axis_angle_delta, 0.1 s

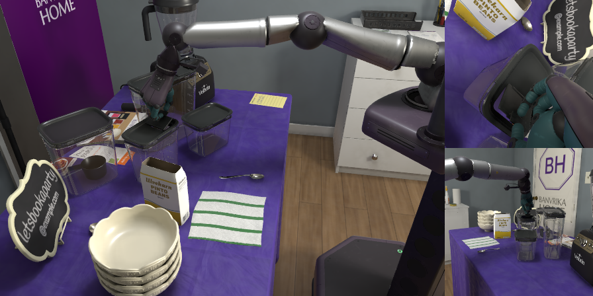R 516 594 193, 37 -19 -91, -34 88 -33, 5, tips 17 33 106, 18 60 109, 7 46 62, -10 43 55, -22 42 51. Camera -419 990 745, 70 -45 -56, -55 -83 -2

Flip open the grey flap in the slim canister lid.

position: 0.0 0.0 0.0; gripper: 1.0; thumb: 0.0 -0.5 0.0; index: 0.0 0.4 0.0; middle: 0.0 0.0 0.0; ring: 0.0 0.0 0.0; little: 0.0 0.0 0.0
